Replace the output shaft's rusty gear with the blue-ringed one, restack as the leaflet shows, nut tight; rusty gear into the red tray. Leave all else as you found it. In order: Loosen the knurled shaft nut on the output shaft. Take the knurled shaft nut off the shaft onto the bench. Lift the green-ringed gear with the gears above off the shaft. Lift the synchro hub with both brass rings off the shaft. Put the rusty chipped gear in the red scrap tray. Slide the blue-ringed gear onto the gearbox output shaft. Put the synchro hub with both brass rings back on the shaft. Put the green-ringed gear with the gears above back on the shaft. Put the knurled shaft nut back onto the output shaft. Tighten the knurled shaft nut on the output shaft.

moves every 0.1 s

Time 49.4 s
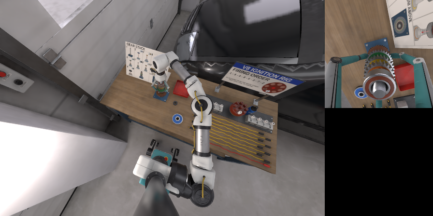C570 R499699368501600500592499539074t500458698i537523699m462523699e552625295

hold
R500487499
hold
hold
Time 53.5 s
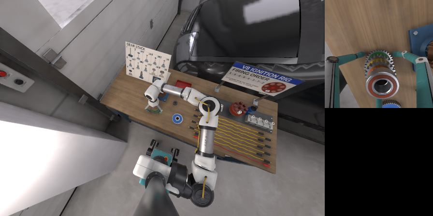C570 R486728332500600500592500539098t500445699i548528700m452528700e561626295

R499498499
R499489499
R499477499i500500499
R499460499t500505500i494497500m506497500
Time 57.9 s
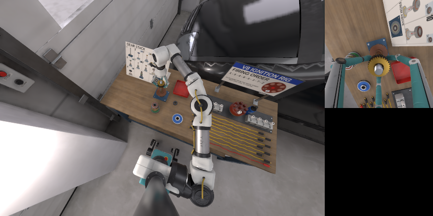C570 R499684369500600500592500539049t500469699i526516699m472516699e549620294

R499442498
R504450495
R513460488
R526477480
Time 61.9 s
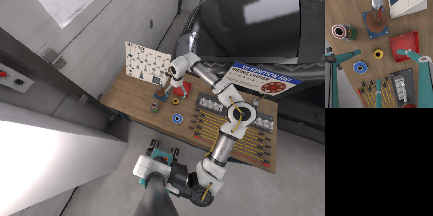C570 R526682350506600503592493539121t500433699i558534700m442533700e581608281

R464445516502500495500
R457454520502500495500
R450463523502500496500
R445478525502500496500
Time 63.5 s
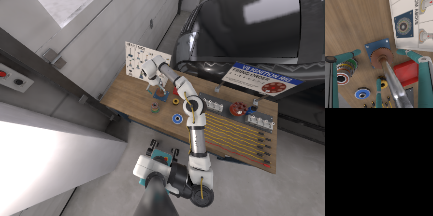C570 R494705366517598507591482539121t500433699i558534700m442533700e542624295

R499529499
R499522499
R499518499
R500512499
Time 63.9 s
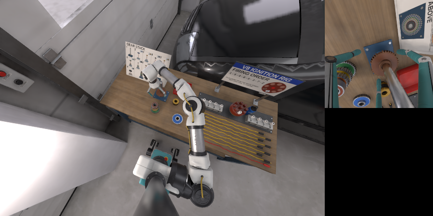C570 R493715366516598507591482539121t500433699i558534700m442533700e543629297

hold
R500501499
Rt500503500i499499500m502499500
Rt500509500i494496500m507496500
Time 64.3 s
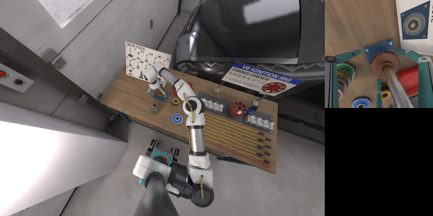C570 R494716366516598507591482539119t500435699i558533700m443533699e543630297

Rt500512500i491495500m510494500
Rt500512500i490495500m510494500
Rt500512500i490495500m501500500
Rt500512500i501501500m499501500
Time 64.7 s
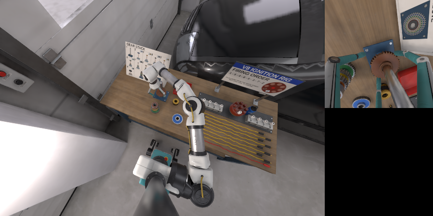C570 R494716366516598507591482539099t500451699i550529700m448530699e543630297

Rt500512500
Rt500512500
Rt500512500
Rt500512500
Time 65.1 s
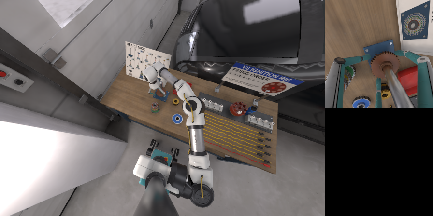C570 R493716366516598507591482539090t500467699i552530700m447530699e543630297

Rt500512500
Rt500502499i496498499m505498500
Rt500510497i481489499m520489499
Rt500522492i466480495m535480495
Rt500530489i457476491m545475491
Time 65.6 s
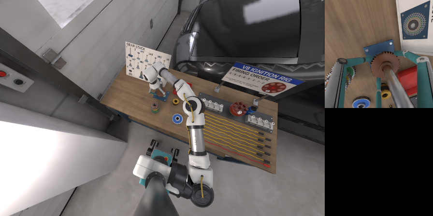C570 R493716366516598507591482539080t500474698i550526700m449527699e543630297

Ri457479492m544478492
Rt500526491i457482492m544481492
Rt500525492
Ri456482491m545481491
Rt500524492
hold
R501495499i456483491m545482491
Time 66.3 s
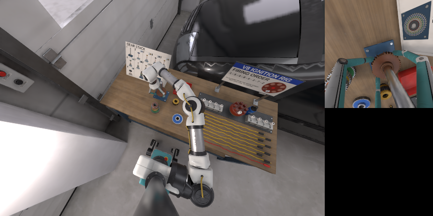C570 R493717366517598507590482539076t500477697i549524699m450525699e543630297

R501491499
R501483500
R501473500i455484491
R502459500
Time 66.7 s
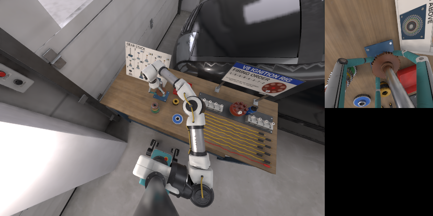C570 R493713365516598506590483539076t500477697i549524699m450525699e543628296

R502445500
R502435499t500523493m547483491
R502430499
R501436499
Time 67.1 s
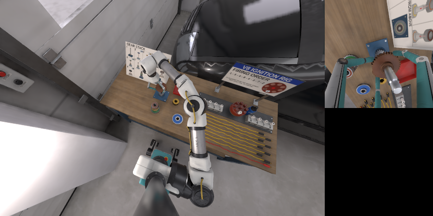C570 R493693365516599506591483539076t500477697i549525699m450524699e542620294

R502447499t500522494i455483491m548484491
R502463499
hold
R502488499
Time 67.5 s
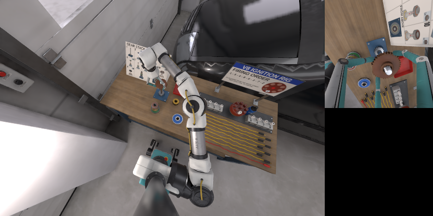C570 R493683365516599506591483539076t500478697i549525699m450525699e540616292

hold
Rt500520493i453483490m548484490
hold
R501494499
R501488499
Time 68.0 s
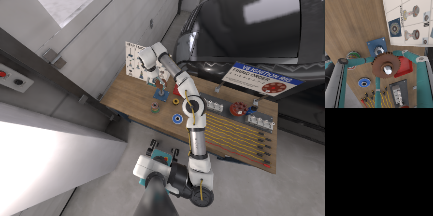C570 R493682365516599506591483539076t500478697i549525699m450525699e540616292

R501481499t500519494i453484490m549485490
R501471499
R501464499t500519495m548486491
R501460499t500518495m549485490
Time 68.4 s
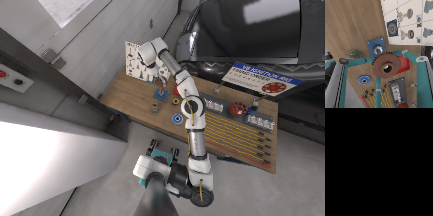C570 R493674366516599506591483539076t500479697i549525699m450527699e538614291

R502459498i454485491m547485491
R508459500
R519464503
R536473508t500516495i452485490m548484490
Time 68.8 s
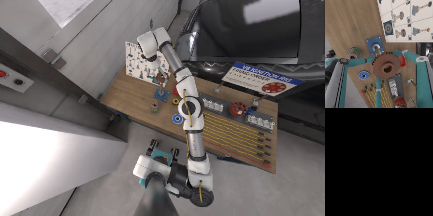C570 R497662367516599506591483539076t500479697i549525699m450527699e534611289

R551484512
R562498514t500516496i453486491m547484491
R565509515500499501500e541502502
R564520514
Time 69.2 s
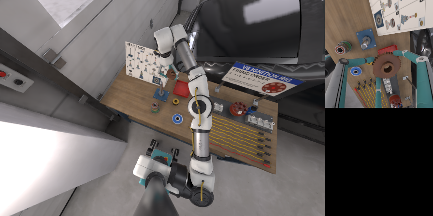C570 R517662372515599506591484539076t500479697i549526699m450527699e545610289

R561528514499498502500
R555538512499498502500t500515496i452486490m548484490
R550545512499498502500
R542551510499498502500
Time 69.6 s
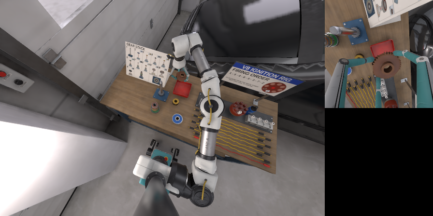C570 R535676377512599505590487541076t500479698i549526699m450527699e559615291

R535555508499498502500
R526560506499498503500
R520562504499498503500t500513496i452487490m548485490
R513559502499498502500
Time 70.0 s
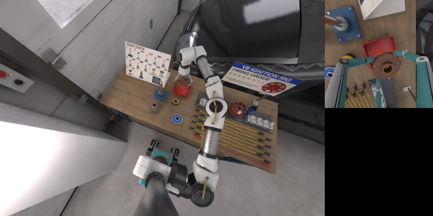C570 R544698380507600503590492544076t500479697i549526699m450527699e568625292

R507552500499498502500
R502540499m548486490
R499528499t500513497
R498515499t500512497
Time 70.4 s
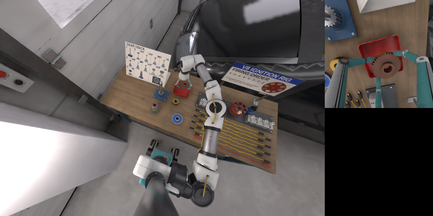C570 R545712380505600502589494545076t500479698i549526699m450527699e572633294

Ri452487490
hold
R499497498
Ri452488490
Rt500511497m549487490
hold
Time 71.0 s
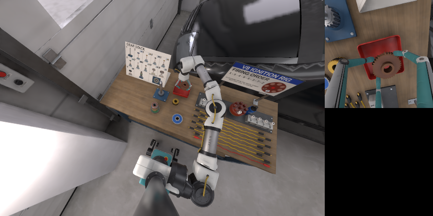C570 R545713380505600502589494545076t500479698i549527699m450527699e572635294

hold
R498496498
Ri451488490
Rt500510498
R499496498
hold
R499496498i451489490
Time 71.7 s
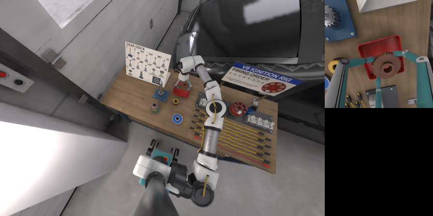C570 R545713380505600502589494545076t500478698i549526699m450527699e572634294

Rm549488490
R498500499
R497507500t500509498
R497515500
R497520500
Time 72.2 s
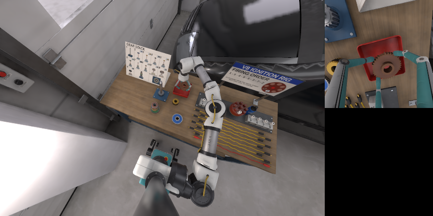C570 R545716380505600502589494545077t500478698i549527699m450527699e572636294

R498520499501500499500
R499517499
R499514498
R499510499
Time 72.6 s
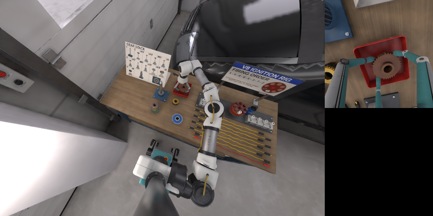C570 R545723380506600502589494545077t500478698i549527699m450527699e572640295

R499509499500500500500t500505499i476492498m524492498
R499506499t500499500i500500501m500500501
Ri501501500m499501500
Rt500498500i501501500m499501500
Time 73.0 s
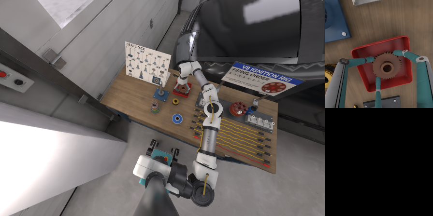C570 R545726381505600502589494545080t500477699i551527700m448527700e572642295

Rt500498500i501502500m499502500
Rt500497500i501502500m499502500
Rt500487501i506505500m494505500
Rt500476501i510507500m490507500
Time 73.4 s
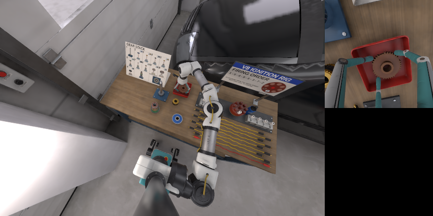C570 R545726381505600502589494545084t500474699i552529700m447529700e572642295

Rt500471501i509506500m491506500
Ri504503500m496503500
Ri499500500m501500500
Ri497499500m503499500
